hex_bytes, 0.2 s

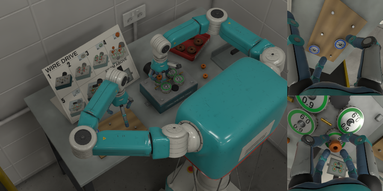R 58 1334 1099, 0 100 -1, -91 0 -41, 36, tips 0 -24 123, 25 0 123, 0 25 123, -25 0 123. L -120 1304 895, -1 100 1, 93 0 37, 60, tips 0 36 123, 90 0 114, 0 -37 123, -96 0 109. Base. Camera 1453, -1 80 60, 100 1 0

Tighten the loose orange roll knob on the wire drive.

800800800800800800B76800800800800800800800800800800800800800800800800800800870800800800800800800800800800800800800800800800
